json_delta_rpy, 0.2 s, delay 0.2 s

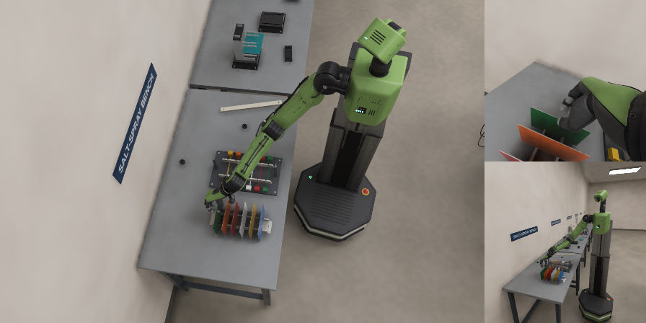R 547 -530 135, 31 7 -95, 16 -99 -2, 14, tips 15 32 124, 21 61 126, 4 61 126, -12 62 122. Base. Camera 1069 -81 1881, -40 -21 -89, -32 95 -8

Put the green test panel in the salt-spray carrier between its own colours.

{"arm": {"position": {"x": 0.8, "y": 0.9, "z": -13.0}, "rotation": {"roll": 0.7, "pitch": 0.2, "yaw": 0.5}}}
